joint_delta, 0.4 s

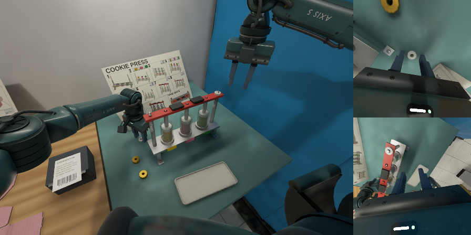R joints 120 63 -100 99 -74 104 -98, 431 -341 297, 0 0 -100, -71 -70 0, 33. L joints 83 -4 -106 44 -84 74 -3, 564 -14 20, 1 0 -100, 78 62 1, 40. Torso joints 376. Base. Head -19 41. Camera 109 -27 512, 71 -24 -66, -33 -95 0

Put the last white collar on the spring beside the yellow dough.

L493496498491498496496500 B500500500 E499500
